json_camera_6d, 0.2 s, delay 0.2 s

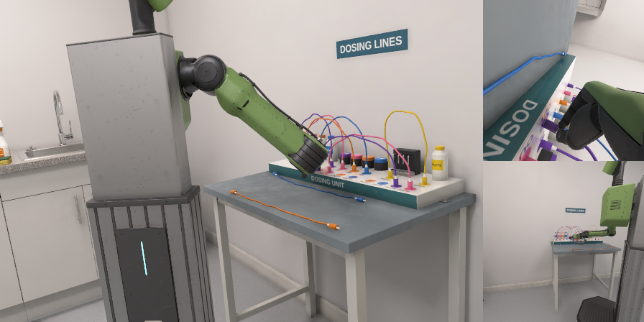R 299 5 1588, 79 19 59, -58 -10 81, 0, tips 13 39 124, 16 55 126, 6 44 67, -10 41 60. Base. Camera 1220, -9 -98 -19
{"arm": {"position": [0.299, 0.005, 1.588], "rotation": [-0.214, 0.976, -0.028, -0.578, -0.103, 0.810], "gripper": 0.000, "thumb": [0.013, 0.039, 0.124], "index": [0.016, 0.055, 0.126], "middle": [0.006, 0.044, 0.067], "ring": [-0.010, 0.041, 0.060]}, "base": [0.000, 0.000, 0.000]}

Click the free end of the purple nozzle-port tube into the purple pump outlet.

{"arm": {"position": [0.298, 0.004, 1.589], "rotation": [-0.227, 0.973, -0.039, -0.555, -0.096, 0.826], "gripper": 0.000, "thumb": [0.015, 0.036, 0.124], "index": [0.016, 0.056, 0.125], "middle": [0.006, 0.044, 0.072], "ring": [-0.010, 0.040, 0.064]}, "base": [0.000, 0.000, 0.000]}
